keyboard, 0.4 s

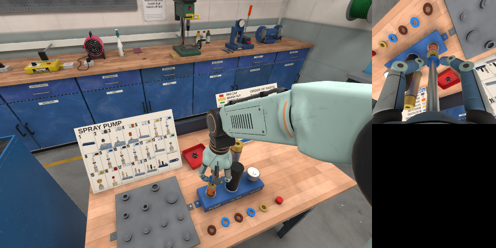R 97 512 344, -1 100 2, -76 -2 65, 28, tips 0 -22 147, 19 11 147, -19 11 147. Base. Camera 669, 0 62 78, 100 0 0

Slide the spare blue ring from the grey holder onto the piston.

> d6 r4 s3 i9 j11 x10 thumb 0 3 -1 index -3 -1 0 middle 2 -1 0
